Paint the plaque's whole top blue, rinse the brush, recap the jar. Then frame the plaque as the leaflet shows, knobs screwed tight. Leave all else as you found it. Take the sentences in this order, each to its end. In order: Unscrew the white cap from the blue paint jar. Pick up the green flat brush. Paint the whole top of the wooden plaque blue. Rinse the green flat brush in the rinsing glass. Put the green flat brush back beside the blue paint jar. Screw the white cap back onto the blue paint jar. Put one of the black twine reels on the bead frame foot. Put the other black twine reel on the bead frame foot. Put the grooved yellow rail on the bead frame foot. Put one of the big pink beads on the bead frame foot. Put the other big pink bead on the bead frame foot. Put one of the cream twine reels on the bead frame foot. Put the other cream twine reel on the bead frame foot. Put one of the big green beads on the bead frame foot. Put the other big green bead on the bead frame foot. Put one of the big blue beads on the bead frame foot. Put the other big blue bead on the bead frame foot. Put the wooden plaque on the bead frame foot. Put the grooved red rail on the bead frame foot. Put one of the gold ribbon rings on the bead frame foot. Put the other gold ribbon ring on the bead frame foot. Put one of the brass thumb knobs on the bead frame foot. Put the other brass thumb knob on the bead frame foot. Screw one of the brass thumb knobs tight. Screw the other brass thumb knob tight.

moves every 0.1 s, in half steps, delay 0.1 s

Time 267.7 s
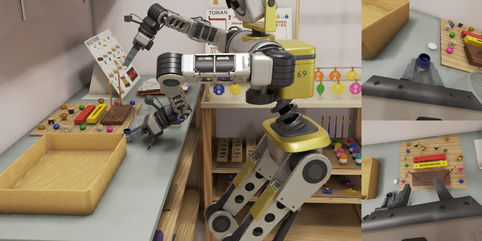C517 R445591712441581497494500600059e515571769 L447645655412547502502500600031e491574598

R488502466512482493500
R484502458517476491497
R481502453518472489500
R483502451517472488500
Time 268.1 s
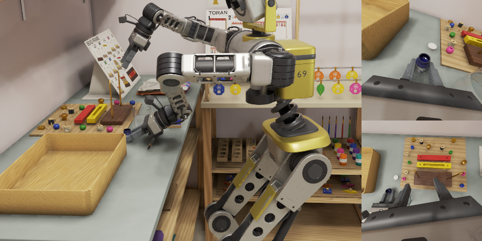C517 R442592704447585497478490597056e505569763 L447645655412547501502500600031e491574598

R484508452517470488500
R486514457518468489500
R486524462515470490500
R487534464514470488497
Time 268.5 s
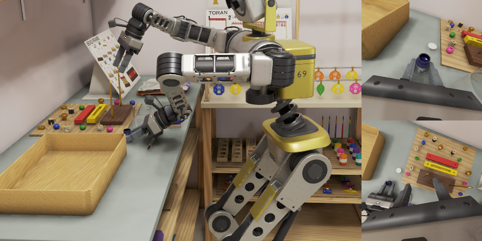C517 R439594694456590497455481587056e496568754 L447645655412547501502500600031e491574598

R490540466514468488500
R490542469512466490500e479502475
R490544469512468490500
R490542469512468490500
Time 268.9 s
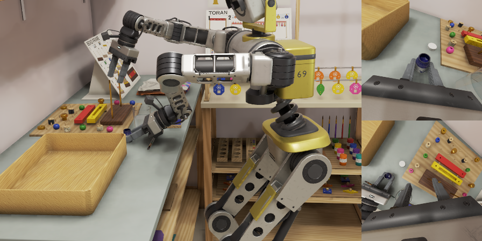C517 R436603686465594497433478571053e490569748 L447645655412547501502500600031e491574598

R490542469511468488500
R489544471511468488497
R489544471511468488500
R490542469510466490500
